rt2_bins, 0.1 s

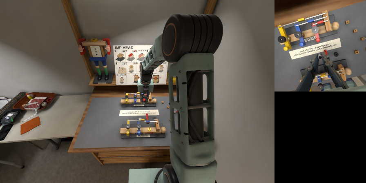R 509 72 1012, 0 0 -100, 0 -100 0, 14. Base. Camera 3 133 1587, 73 -2 -68, -2 -100 0

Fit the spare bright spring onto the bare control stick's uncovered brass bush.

0 111 125 131 128 128 128 255 128 128 128
